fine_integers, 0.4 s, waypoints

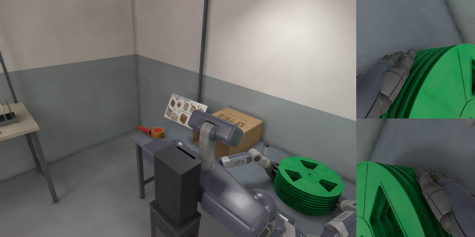R 703 -320 97, 33 92 -20, 58 -37 -72, 31, tips 55 104 74, 27 143 97, 5 156 97, -17 148 94, -40 123 83. L 705 -96 96, 32 -93 -20, -59 -36 73, 30, tips 55 -104 74, 27 -144 96, 4 -154 99, -16 -146 96, -40 -123 85. Base. Camera -489 -407 996, 60 65 -46, 74 -67 2
70331,-32006,9722,-18063,-3606,-7740,3109,5550,10373,7426,2688,14329,9656,465,15636,9729,-1715,14757,9407,-3981,12335,8344,70522,-9551,9589,17992,-3727,7626,3000,5538,-10382,7421,2699,-14381,9607,418,-15384,9871,-1603,-14590,9618,-4001,-12277,8514,0,0,0

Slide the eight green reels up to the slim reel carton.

68062,-28095,9718,-17724,-3679,-7582,3041,5508,10387,7433,2688,14329,9756,269,15473,9746,-1915,14357,9907,-3979,12358,8132,68139,-6692,9611,17687,-3718,7522,2804,5466,-10444,7444,2687,-14286,9679,241,-15100,10285,-2206,-14271,10049,-4032,-12387,8444,3,24,1
